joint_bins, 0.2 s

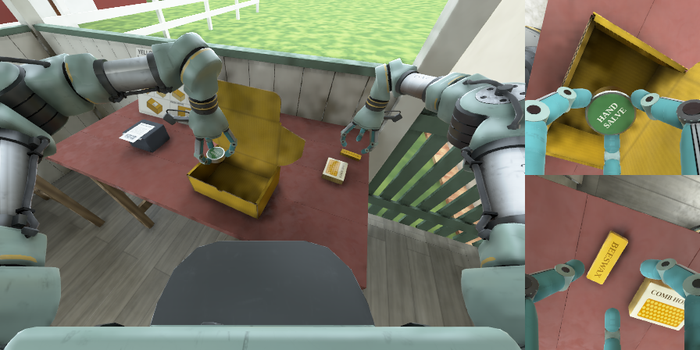R joints 101 31 -120 46 -95 95 16, 643 -359 74, 0 0 -100, -82 57 0, 66, tips 0 -41 147, 35 20 147, -36 20 147. L joints 103 31 -91 104 -123 116 66, 494 139 162, 10 7 -99, 84 53 12, 48, tips 0 30 146, 28 -17 146, -29 -17 146. Torso joints 258. Base. Head 0 49. Camera 101 0 512, 66 0 -75, 0 -100 0

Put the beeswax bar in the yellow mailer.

128 128 128 128 128 128 128 118 128 128 128 128 128 128 128 128 128 120 105 129 114 123 125 145 59 128 128 128 128 128 128 128 128 128 128 128 128 128 128 128
